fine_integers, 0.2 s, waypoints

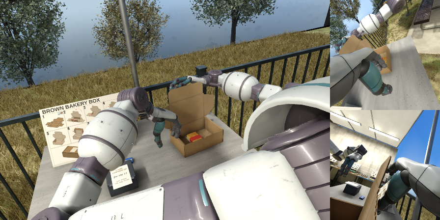R 848 12 226, -18 81 -56, 8 58 81, 119, tips 21 -14 152, 30 129 154, 6 130 154. L 605 210 187, -1 0 -100, -31 95 1, 66, tips 21 -15 153, 30 -101 154, 6 -101 154. Base. Camera -52 454 722, 82 -30 -49, -40 -91 -10
84778,1226,22559,158,-26143,-13477,11900,2146,-1381,15178,3024,12947,15367,580,13043,15449,60538,20978,18732,4980,-30953,-74,6594,2123,-1461,15285,2993,-10071,15408,597,-10120,15450,0,0,0

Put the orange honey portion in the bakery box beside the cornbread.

84819,1195,22507,115,-26144,-13514,11900,2144,-1393,15225,3022,12945,15372,580,13084,15470,61164,35723,15170,12045,-28873,-58,6561,2128,-1460,15286,2985,-10014,15394,600,-10127,15448,40,0,2
